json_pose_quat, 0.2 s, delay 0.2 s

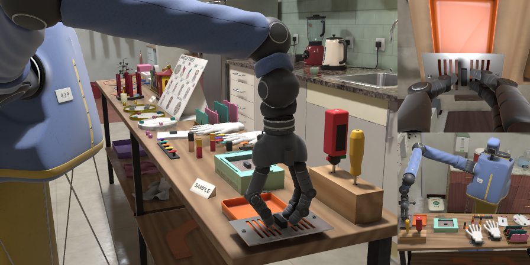R 870 -417 902, 2 2 -100, 86 51 3, 26, tips 0 -25 177, 15 23 178, -15 23 178. Base. Camera 950 -1260 1300, -27 93 -25, 96 27 -4
{"arm": {"position": [0.870, -0.417, 0.902], "rotation": [0.005, 0.493, 0.870, 0.012], "gripper": 0.026, "thumb": [0.000, -0.025, 0.177], "index": [0.015, 0.023, 0.178], "middle": [-0.015, 0.023, 0.178]}, "base": [0.000, 0.000, 0.000]}

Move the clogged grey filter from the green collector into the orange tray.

{"arm": {"position": [0.860, -0.392, 0.945], "thumb": [0.000, -0.026, 0.177]}}
